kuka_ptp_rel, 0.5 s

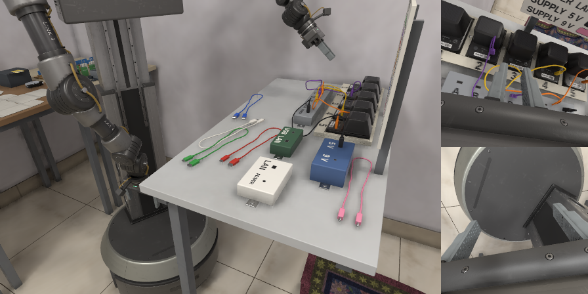R joints 21 -3 -123 38 -27 -16 8, 130 -71 506, -20 6 -98, -76 -64 11, 110. L joints 23 104 -88 117 19 -34 -66, 326 668 986, 62 36 -70, 56 -82 8, 21. Torso joints 857. Base. Camera 1084 -253 1239, -76 43 -48, 51 86 -4

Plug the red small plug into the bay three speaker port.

L: PTP_REL {A1 1.62, A2 -6.98, A3 26.05, A4 13.09, A5 -50.56, A6 -4.71, A7 46.06}
